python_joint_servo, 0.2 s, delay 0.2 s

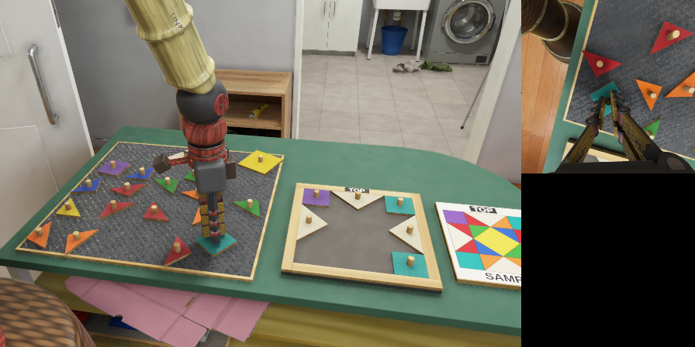R joints 22 15 40 101 0 24 43, 470 -175 889, 0 0 -100, 91 42 0, 11. Torso joints 287. Camera -115 -404 1430, 82 19 -55, 22 -98 -1
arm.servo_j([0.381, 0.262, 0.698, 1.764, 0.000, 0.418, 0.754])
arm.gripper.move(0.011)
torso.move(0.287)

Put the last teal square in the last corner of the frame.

arm.servo_j([0.385, 0.233, 0.682, 1.777, 0.000, 0.452, 0.742])
arm.gripper.move(0.008)
